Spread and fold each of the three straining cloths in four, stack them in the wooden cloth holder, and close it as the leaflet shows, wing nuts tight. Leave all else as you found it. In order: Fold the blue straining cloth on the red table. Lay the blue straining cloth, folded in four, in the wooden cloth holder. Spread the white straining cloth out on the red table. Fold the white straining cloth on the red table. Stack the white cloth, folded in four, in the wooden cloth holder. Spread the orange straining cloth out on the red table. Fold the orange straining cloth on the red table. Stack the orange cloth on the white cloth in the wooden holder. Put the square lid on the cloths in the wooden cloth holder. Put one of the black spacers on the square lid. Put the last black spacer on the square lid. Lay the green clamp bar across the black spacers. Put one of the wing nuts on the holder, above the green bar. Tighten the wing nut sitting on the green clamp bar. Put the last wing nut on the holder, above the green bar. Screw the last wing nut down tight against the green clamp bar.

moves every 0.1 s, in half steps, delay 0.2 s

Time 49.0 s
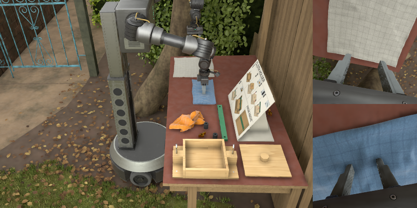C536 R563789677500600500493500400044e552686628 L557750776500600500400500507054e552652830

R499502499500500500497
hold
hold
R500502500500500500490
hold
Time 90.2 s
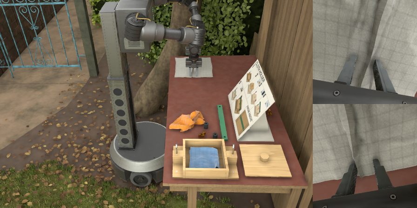C536 R551789728500600500600500493033e549691675 L554789773500600500400500507031e555682822

hold
R501502499500500500490 L500504500500500500490
hold
hold
R500502500500500500497
hold
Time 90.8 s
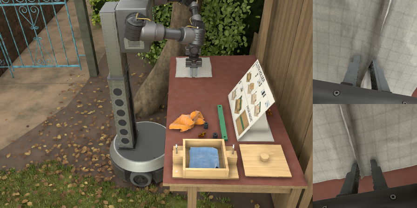C536 R551789728500600500600500493023e549691675 L554789773500600500400500507022e555682822

hold
R500502500500500500490 L500504500500500500490
R500502500500500500490 L500504500500500500490
R500502500500500500495 L500504500500500500490
R500502500500500500495 L500504500500500500493
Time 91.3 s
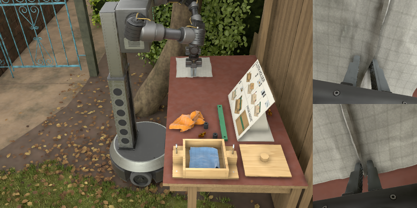C536 R551789728500600500600500493010e549691675 L554789773500600500400500507021e555682822

L501504499500500500494
hold
L501504501
hold
hold
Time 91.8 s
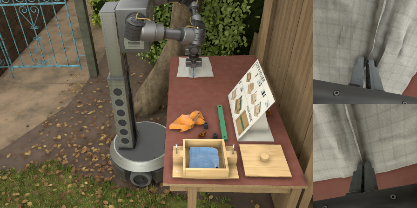C536 R551789728500600500600500493002e549691675 L554789773500600500400500507007e555682822

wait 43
R501492499 L501494501
R501480499 L500482500
R501468499 L501468499
R499458499 L499458499
R499454499 L500454497501500499495
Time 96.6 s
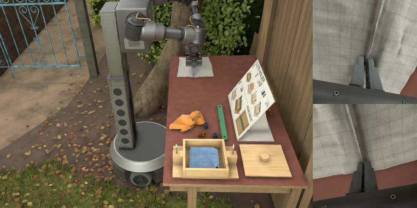C536 R551787728500600500600500493002e549689674 L554787773500600499400500507003e555681823

R498454496 L500454497
R501454496 L500454497
R500454494 L498454496
R498452496 L498450496
R497448494e508458497 L498448493
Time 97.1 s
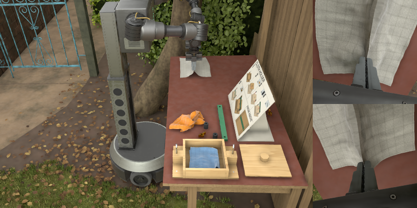C536 R551775727500600500600500493002e552682672 L554775772501600500400501507002e556673824

R497446494e508444500 L497448492
R497448492e508446497 L496448490
R496452490 L496452490
R495456487e505458489 L496456490e504462490
R497464486 L497464486
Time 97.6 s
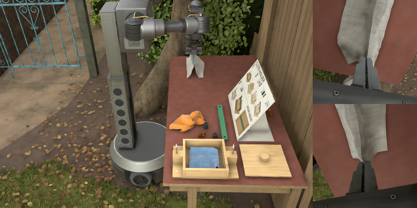C536 R551762726500600500600500493002e554670670 L554762770501600500400501507002e557664824

R494472483e504462490 L494472483e505484489
R491480475 L491480472e513486474
R489484462 L488484461e522484457
R484488444 L484488444e528488438
R484488430 L483488431e531492424
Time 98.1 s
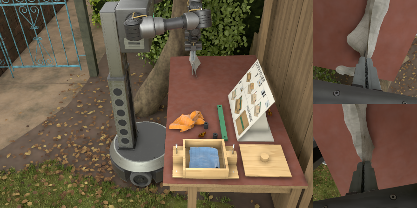C536 R549754721500600500600500493002e555661666 L552754766501600500400501507002e558657820

R481492421e506470439 L481490421e532492414
R480492420e503462439 L481490418e529490409
R481494421499500501500e500478439 L480496423499500501500
R484496427e500490434 L483498425
R487498432 L487498432
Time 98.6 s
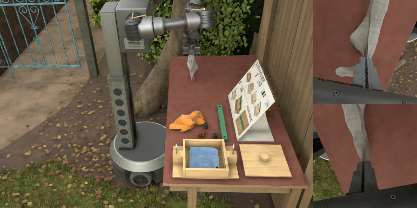C536 R544751702500600500600500493002e557655651 L547751747501600500400501507002e566654799

R487500435 L488500437
R489500439 L490500438
R490500441 L490500441
R490502444 L491500442
R491502442 L490500444
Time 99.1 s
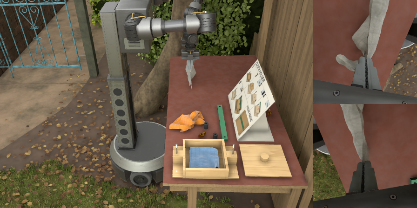C536 R541751685500600500600500493002e556653635 L544751730500600500400500507002e569655780

R490502444 L490502444
R492502445 L492504445
R493504446 L494504445
R494504448e483498448 L494504448
R495504459e486494462 L495502459
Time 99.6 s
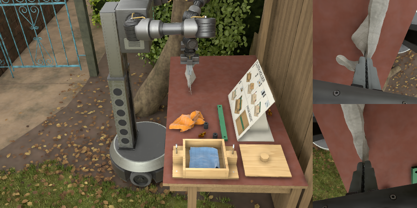C536 R539751670500600500600500493002e553654620 L542752715500600500400500507002e568656764

R496502472e489496473 L496502472
R498502487e494504486 L498502487
hold
hold
hold
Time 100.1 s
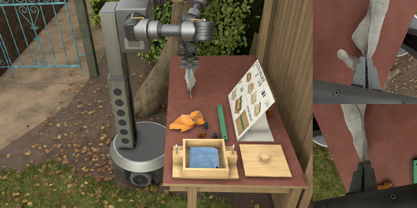C536 R538752662500600500600500493002e550654611 L541752707500600500400500507002e567658756

hold
hold
hold
hold
hold
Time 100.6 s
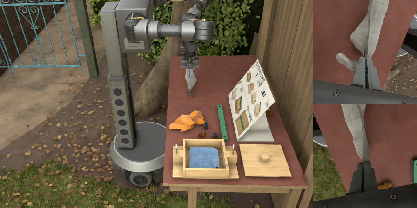C536 R538752662500600500600500493002e550654611 L541752707500600500400500507002e567658756

hold
hold
hold
hold
hold
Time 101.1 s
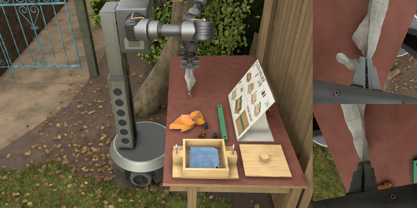C536 R538752662500600500600500493002e550654611 L541752707500600500400500507002e567658756

hold
hold
R500508500 L500508500
R500518500 L501518501
R500528500 L500528503
R501534499e503518503 L501534501e500522494
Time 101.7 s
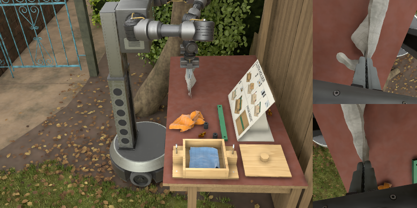C536 R538753662500600500600500493002e550654611 L541753707500600500400500507002e567658756

R506536500 L506536500
R511536500e501536496 L511536500
R517532500 L517534500
R521530498 L523530499
R524528498501500501500 L523526499500500503500
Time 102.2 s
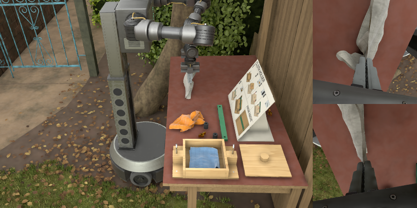C536 R539761662500600500600500493002e551661611 L542761707500600500400500507002e567664755

R527524498500500503500 L525524499502500504500
R530522498500500506500 L528522499500500506500
R530522498500500506500 L530522498500500506500
R531520499502500507500 L531522499500500506500
R531520499502500507500 L530522498502500507500
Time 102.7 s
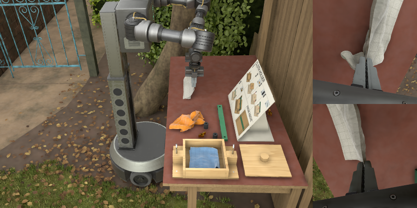C536 R546768662497600500600503493002e550667610 L549768707497600500400497507002e567669757

R530520498502500507500 L530520498500500508500
R530522498499500507500 L530520498500500508500
R530522498499500507500 L530520498499500507500
R528522499500500508500 L528522499500500508500
R527522498502500510500 L528522499500500508500
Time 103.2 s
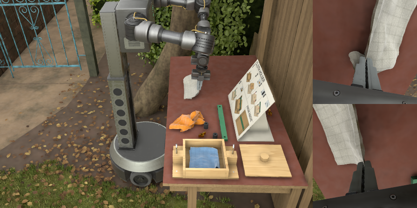C536 R554774661491600501599509493002e550671611 L557774707490600501401490507002e567673758

R528520496502500510500 L528522496500500508500
R530520498500500508500 L528520496502500510500
R528520499500500508500 L528520499502500510500
R528520499500500508500 L530520501500500508500
R530520498500500508500 L531520499500500508500
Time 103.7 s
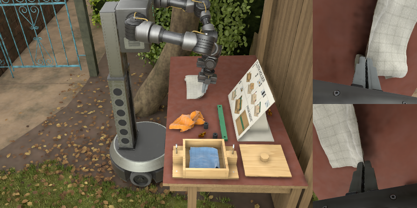C536 R561780661482598501598518493002e552675616 L564780706482598501402482507002e566678755

R530518498500500508500 L530518498500500508500
R531518496500500508500 L530518498500500508500
R532516498500500508500 L532516498500500508500
R531514499500500508500 L532516498502500507500
R525512499500500506500 L525512499503500506500
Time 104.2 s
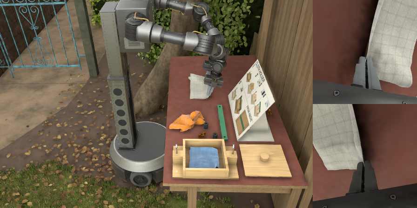C536 R569785660474597502596526493002e553679624 L572785706474597502404474507002e563682748

R517508497500500503500 L518508498500500503500
R508504497
L503502500500500500500
hold
hold
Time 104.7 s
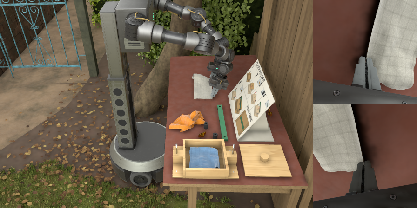C536 R575787660470595502595531493002e554682633 L578787705470595502405470507002e558687739

hold
hold
R501498501500500500517 L501500501500500500517
R504498501500500500528 L504498501500500500528
R506498500 L506498500
R506498500500500500511 L507498498500500500530
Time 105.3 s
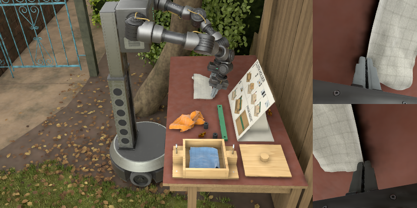C536 R575787660470595502595530493008e554682633 L578787705469595502405469507002e558687738

R508496500 L507498498
R508496500 L507496498500500500503
R508498500 L507496498
R508498500500500500505 L507496498500500500503
R506492500 L507494501500500497500
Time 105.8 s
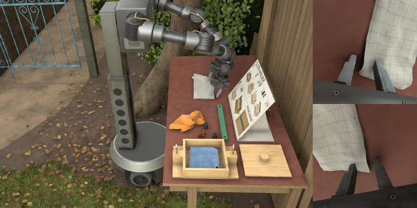C536 R577787660470595502595530493033e555682634 L580787705469595502405469507035e557687736

R506486500498500496500 L504490501500500494500
R503480500498500490500 L503482503500500492500
R501476501498500487504 L500474500500500489505e525476543
R499468499500500486500 L500466500500500486500
R494462500500500483503 L496460499500500483500
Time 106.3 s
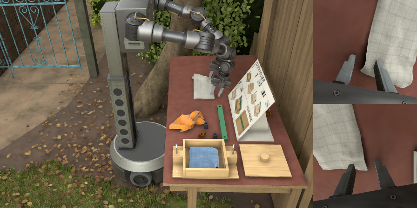C536 R578784660473596502596527493038e555679633 L581785705473596502404472507038e559685739

R490452502501500479500 L490454502498500479500
R487450502499500477500 L486450500497500477500
R490464502500500486500 L489464500498500484500
R494486500500500494500 L494486500500500494503
hold
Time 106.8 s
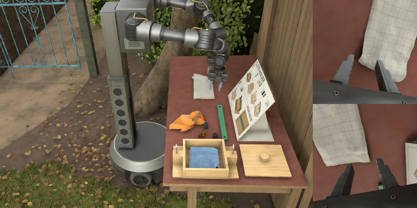C536 R577774660489599501599511493045e553670619 L580774705489599501401489507043e566675754

hold
hold
R499500501
hold
hold
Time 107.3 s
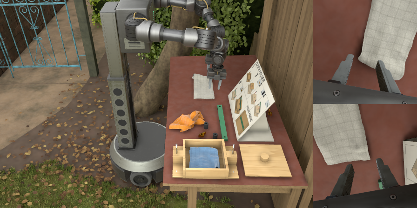C536 R576772660492600501599508493045e553668618 L580772705492600501401492507046e566674755

hold
hold
hold
R497496506499508501500 L497496509
R495492511497516500500 L495492517
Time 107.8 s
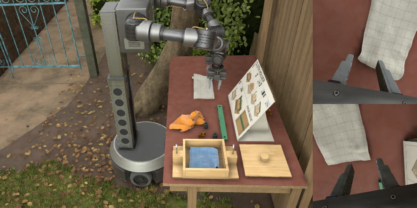C536 R576772660492600501599508493045e553669618 L579772705492600501401492507046e566674755

R493488519497526497500 L494488527
R492486523497532497500 L492486534499500499500
R491484524499536499500 L490484537500500497500
R489484526497536500500 L490482537
R491484524496536499500 L491482536
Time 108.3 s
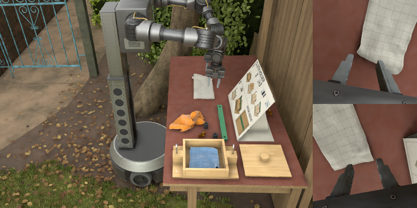C536 R575770663493600501597507476045e553668619 L578770710492600500401492507046e568672761

R491484524497536497500e505492513 L491484538499500499500
R491484524497536497500 L490484537500500497500
R491482524499536499503 L490484537
R489484526499536499500 L491484536
R491484524499536499500 L492484537
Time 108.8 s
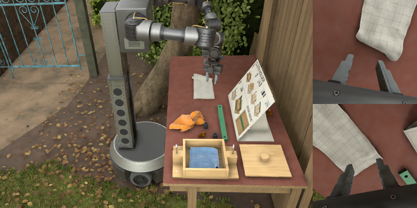C536 R573766669494600500584505446045e554667621 L576766720495600500400495507046e569669773

R492484526499536499500 L491484536500500497500e500482538
R491484524499536499500 L490484537500500497503e499478535
R491484524497536497500 L490484537e498484537
R489484526499536499500e506486520 L491484536e497486535
R489484526499536499500e508478524 L490484537500500497500
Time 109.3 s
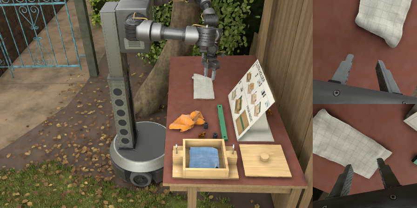C536 R570762676496600501562503422048e555667624 L573762729496600500400496507046e569665782

R492482523499536499500e506480520 L491482536
R491484524499536499500e506490520 L490484537
R491484524500534497500e505484518 L491484536500500500500
R491484524500536497500e505474521 L491484536500500497500
R491484524500536497503 L491484536
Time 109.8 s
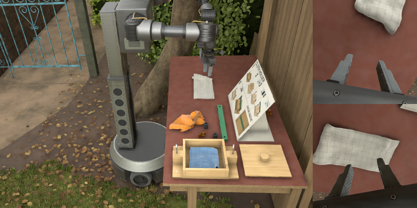C536 R568757682497600500534501406048e556664629 L571758738498600500400498507049e568661792

R489484526499536499500 L490486537
R491484524499534499500e503482523 L491484536
R493488519500528500500e502478518 L492488528501500499500
R496490513500520500500e500480517 L495490520
R497494506500510500500 L496494510
